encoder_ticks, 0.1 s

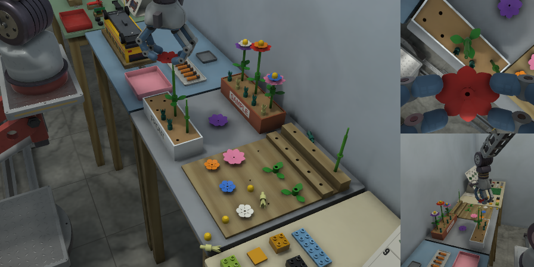R joints 44 9 122 -1 49 2, 581 -286 250, -1 0 -100, 70 -71 -1, 40, tips 18 -28 131, 18 28 131, -18 27 131, -18 -27 131. Torso joints 408. Base. Camera 282 -1105 734, 33 69 -64, 90 -43 0
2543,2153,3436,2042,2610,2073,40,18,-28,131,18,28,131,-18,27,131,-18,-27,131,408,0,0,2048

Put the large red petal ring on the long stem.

2533,2158,3436,2043,2606,2082,25,18,-25,129,18,22,129,-18,22,129,-18,-22,129,408,0,0,2048
